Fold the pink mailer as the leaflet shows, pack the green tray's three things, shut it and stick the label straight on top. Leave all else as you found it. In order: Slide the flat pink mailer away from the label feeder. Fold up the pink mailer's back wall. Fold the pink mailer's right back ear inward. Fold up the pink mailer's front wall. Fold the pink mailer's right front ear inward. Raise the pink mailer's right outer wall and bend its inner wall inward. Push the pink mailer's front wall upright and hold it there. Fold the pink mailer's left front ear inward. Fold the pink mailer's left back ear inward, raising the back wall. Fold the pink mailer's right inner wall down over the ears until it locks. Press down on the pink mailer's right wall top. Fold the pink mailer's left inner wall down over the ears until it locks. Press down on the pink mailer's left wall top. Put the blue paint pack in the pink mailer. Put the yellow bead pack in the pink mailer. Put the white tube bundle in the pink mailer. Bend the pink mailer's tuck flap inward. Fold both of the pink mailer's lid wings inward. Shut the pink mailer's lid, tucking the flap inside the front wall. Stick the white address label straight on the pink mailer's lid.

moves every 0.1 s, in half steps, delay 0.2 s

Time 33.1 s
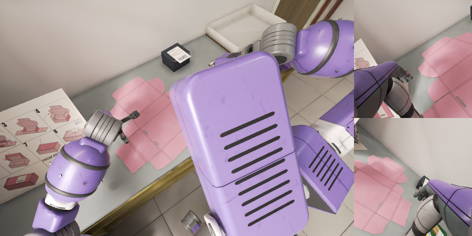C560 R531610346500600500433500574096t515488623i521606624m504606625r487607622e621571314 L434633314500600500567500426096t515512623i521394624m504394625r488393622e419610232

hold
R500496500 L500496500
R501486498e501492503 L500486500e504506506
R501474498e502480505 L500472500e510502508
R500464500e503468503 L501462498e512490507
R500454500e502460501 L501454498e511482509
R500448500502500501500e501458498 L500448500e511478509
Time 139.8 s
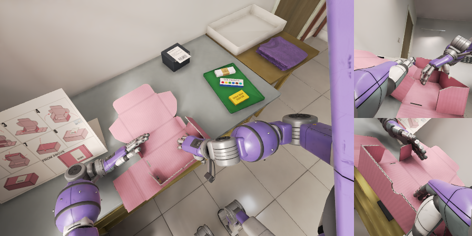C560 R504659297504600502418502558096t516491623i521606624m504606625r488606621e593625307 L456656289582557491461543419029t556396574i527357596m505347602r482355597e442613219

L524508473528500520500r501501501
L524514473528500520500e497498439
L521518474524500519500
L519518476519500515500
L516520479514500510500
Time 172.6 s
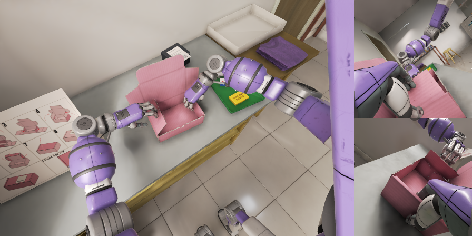C560 R509657353494600502418496443003t516535624i522554625m504553624r487549621e585606323 L464637326545584530425554461045t515483624i521425625m503422625r488421622e452613239

L516546510492498514500
L511542507489498520500
L507536504488498522500i500500501
L506532502489498520500r500502500
L504528501491498518500t501494500i500503500m500501500r500505500
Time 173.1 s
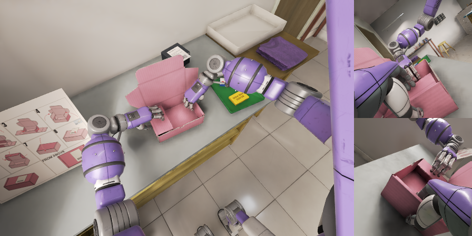C560 R509657353494600502418496443003t516535624i522554625m504553625r487549621e585606323 L468648328535590525420543458049t515485624i521421625m504422625r488421622e455614241

L504522501492500516500t501491500i500504499m500502500
L502516501492500514500i500504499m500503500
L500514500493498513500e494492500
L501512498494498509500r500501500e494494498
Ri497480490r502493497 L499512498494500507500r500502500e498498501
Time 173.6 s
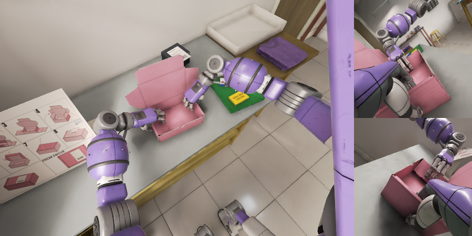C560 R509657353494600502418496443003t516535624i522554625m504553625r487549621e585606323 L468653328521596518415527454044t515482624i521424625m504423625r488426622e455614242

L497512497494500507500t501493499i500504500m500503500
L497512497496500509500t501492499i500505500m500504500
L496510499496498509500t501491499i500505500m500505500r500503499
L495510497493498511500t500490498i500505499m500505499r500503499
L497508497493500513500t500490498i500506499m500505499r500502500
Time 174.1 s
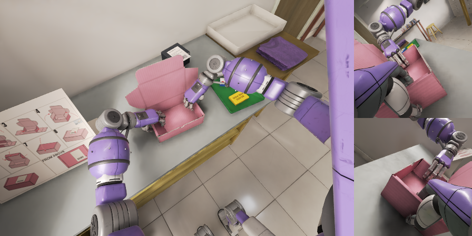C560 R509657353494600502418496443003t516535624i522554625m504553625r488550622e585606323 L467656328513598514414518453036t515478624i521427625m504426625r488427622e454613242

L497506497493500513500t501490498i500506499m500505499
L497506497493498511500t501490498i500506499m500505499r500501500
L497504497494498509500t501490498i500506499m500504499r500502500
L495504497496500509500t501489498i500506499m500505499
L495506497496500509500t501488497i500507499m500506499r500502500
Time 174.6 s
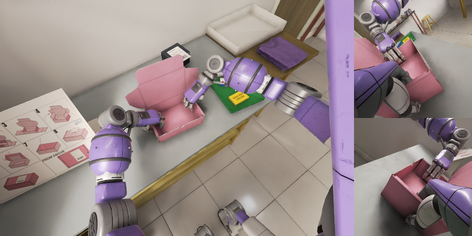C560 R509657353494600502418496443003t516535624i522554625m504553625r488550622e585606323 L466657327503600508413506451024t515471623i521432624m504431624r488430621e453612243

L493506496498500501500t501487497i500508499m500506499r500502500
L491504496502500492500t501486496i500510498m500507499r500503499
L491502496508500486500t501485495
L491500494509500482500t501484495i499511497m500508498r500503499
L491498496508500484500t501482494i499513497m500510497
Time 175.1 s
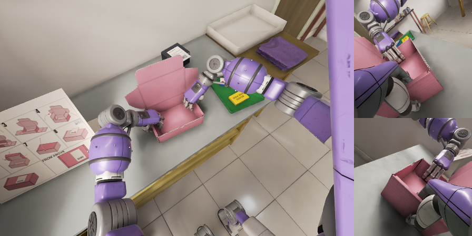C560 R508657353494600502418496443003t516535624i522555625m504553625r488550622e585606323 L465657327503600508413506452021t515469623i521433625m504432625r488432621e453611243

L493496496507500487500t501482494i499513496
L496494499504500491500t502482494i500513496m500510497r500503500
L498496499504500491500t502483494i500512496m500509497
L502498501502500499500t501483494i500511497m501508497
L504500501496500509500t501482493i500511497m501508497r500502500
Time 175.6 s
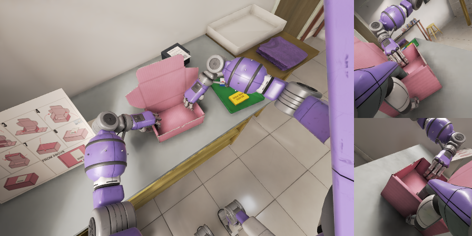C560 R509657353494600502418496443003t516535624i522554625m504553625r488550622e585606323 L464656326515598514414520453009t515462622i521439624m504438624r488435621e453613241

L507502504490500516500t501481492i499511496m500508497r500502500
L509504504489500520500t501480492i499512496m500509497r500503500
R498500499500500500500t499532485m501496498 L507504504492498516500t502478491
Lt502477490i500512496m501509497r500503499
L504500501499500502500t502475489i500513495r500503499
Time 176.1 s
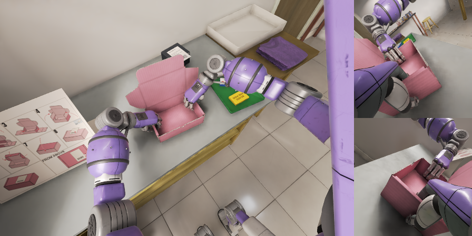C560 R509657353494600502418496443003t516535624i522554625m504553625r488550622e586606323 L464657326504600508413507452004t515461622i520443624m504442624r488438621e453612242

Lm500509496
L502500501
Rt499517494i499490496m500498499r500497498 L501500502496500499500
R497498497500500500500t500499500i500499500m500499500r500499500 L501500504491502496500
R497496497i500501500m500501500r500501500 L501500504487502493500
R498494499501500498500t500499500i500502500m500502500r500502500 L501500504486502492500
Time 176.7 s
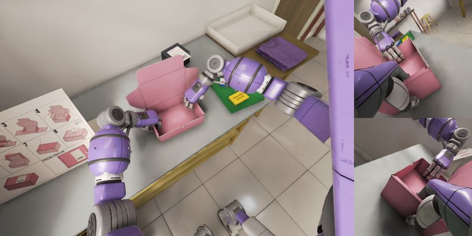C560 R509657354494600502418497443004t516535624i522554625m505553625r488550622e585606323 L464657326502600506413505451004t515462623i521443624m504442624r488440620e453611243

R500494500501506498500t500500499i500503500m500503500r500503500 L499500504486500492500
R502496501501516498500t500500499i500503500m500504500r500504500 L499500504487500493500
R504496501500522500500t500495499i500509500m500510500r500511500 L499500502489502495500
R504492501500524500500t500489499i500514500m500515500r500514500
R504480499502520499500t500485500i500517500m499514500r500517500 L500500500498500499500
